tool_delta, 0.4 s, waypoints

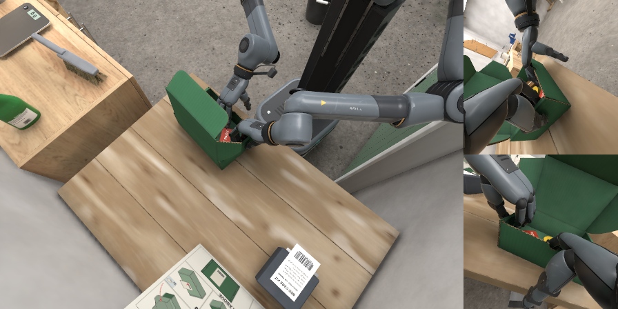R 1 733 408, 10 96 -28, -77 -10 -63, 92, tips 16 -9 123, 28 99 126, 6 102 125, -18 108 121. L 28 699 287, -28 94 -22, 69 3 -73, 5, tips 17 -36 123, 24 -57 125, 6 -58 124, -14 -60 120. Base. Camera 754, -2 94 34, 100 2 0

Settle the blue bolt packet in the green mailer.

R516508448501500500468t500517501i498484499m500480500r500500500 L504502505501501501506t501503500i500497500m500496500r500495500 B500500500
